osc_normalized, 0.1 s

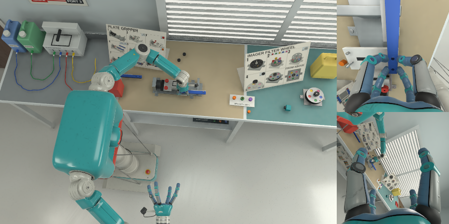R 420 -233 531, -10 99 -7, 92 12 36, 126, tips 0 -73 123, 72 0 123, 0 72 123, -72 0 123. L 448 434 82, 1 1 -100, 72 -70 0, 25, tips 0 19 122, 19 0 123, 0 -19 122, -20 0 122. Base. Camera 528 -316 1814, -9 32 -94, 99 10 -6

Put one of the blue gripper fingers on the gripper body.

[0.000, 0.000, 0.000, 0.000, 0.000, 0.000, -1.00, 0.000, 0.000, 0.000, 0.000, 0.000, 0.000, 0.000, 0.000, 0.000, 0.000, 0.000, 0.000, -0.001, 0.001, -0.013, 0.000, 0.000, 0.000, 0.84, 0.000, 0.000, 0.000, 0.000, 0.000, 0.000, 0.000, -0.006, 0.000, 0.000, 0.000, 0.000, 0.000, 0.000, 0.000]
